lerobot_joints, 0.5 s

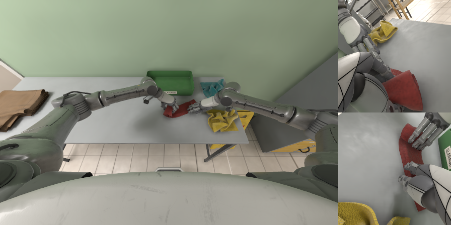R joints 37 60 -59 114 72 -55 -24, 525 -241 811, -3 -17 -99, 21 96 -17, 39, tips 30 105 101, 29 155 105, 5 166 110, -19 157 106. L joints 51 35 -66 99 86 -54 -41, 545 -2 821, -1 -7 -100, 19 98 -7, 21, tips 16 -35 132, 25 -70 134, 6 -74 134, -11 -72 132. Torso joints 769. Base. Head 0 57. Camera 125 -1 1454, 54 0 -84, 0 -100 0
{"right_j1.pos": 36.5, "right_j2.pos": 60.4, "right_j3.pos": -58.8, "right_j4.pos": 114.0, "right_j5.pos": 72.3, "right_j6.pos": -55.1, "right_j7.pos": -24.1, "right_grip.pos": 38, "right_thumb_x.pos": 30.4, "right_thumb_y.pos": 104.7, "right_thumb_z.pos": 101.1, "right_index_x.pos": 28.6, "right_index_y.pos": 154.9, "right_index_z.pos": 104.6, "right_middle_x.pos": 4.6, "right_middle_y.pos": 165.6, "right_middle_z.pos": 109.9, "right_ring_x.pos": -18.9, "right_ring_y.pos": 156.7, "right_ring_z.pos": 105.5, "left_j1.pos": 51.1, "left_j2.pos": 35.4, "left_j3.pos": -66.1, "left_j4.pos": 99.2, "left_j5.pos": 85.8, "left_j6.pos": -53.5, "left_j7.pos": -40.9, "left_grip.pos": 20, "left_thumb_x.pos": 16.2, "left_thumb_y.pos": -34.9, "left_thumb_z.pos": 131.9, "left_index_x.pos": 24.6, "left_index_y.pos": -70.2, "left_index_z.pos": 134.3, "left_middle_x.pos": 6.4, "left_middle_y.pos": -74.0, "left_middle_z.pos": 133.9, "left_ring_x.pos": -11.5, "left_ring_y.pos": -72.1, "left_ring_z.pos": 131.6, "t1.pos": 769.4, "forward.pos": 0.0, "left.pos": 0.0, "turn_left.pos": 0.0, "pan.pos": 0.0, "tilt.pos": 57.2}

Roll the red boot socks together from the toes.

{"right_j1.pos": 36.9, "right_j2.pos": 60.1, "right_j3.pos": -59.4, "right_j4.pos": 113.7, "right_j5.pos": 71.6, "right_j6.pos": -56.2, "right_j7.pos": -23.2, "right_grip.pos": 35, "right_thumb_x.pos": 30.2, "right_thumb_y.pos": 103.8, "right_thumb_z.pos": 101.8, "right_index_x.pos": 28.5, "right_index_y.pos": 154.9, "right_index_z.pos": 104.6, "right_middle_x.pos": 3.7, "right_middle_y.pos": 159.1, "right_middle_z.pos": 116.6, "right_ring_x.pos": -18.9, "right_ring_y.pos": 156.7, "right_ring_z.pos": 105.7, "left_j1.pos": 51.0, "left_j2.pos": 36.0, "left_j3.pos": -65.8, "left_j4.pos": 99.4, "left_j5.pos": 86.4, "left_j6.pos": -53.7, "left_j7.pos": -41.5, "left_grip.pos": 0, "left_thumb_x.pos": 15.6, "left_thumb_y.pos": -41.0, "left_thumb_z.pos": 130.6, "left_index_x.pos": 23.6, "left_index_y.pos": -65.5, "left_index_z.pos": 133.6, "left_middle_x.pos": 6.4, "left_middle_y.pos": -69.5, "left_middle_z.pos": 134.0, "left_ring_x.pos": -11.5, "left_ring_y.pos": -68.1, "left_ring_z.pos": 131.7, "t1.pos": 769.2, "forward.pos": 0.0, "left.pos": 0.0, "turn_left.pos": 0.0, "pan.pos": 0.1, "tilt.pos": 57.2}
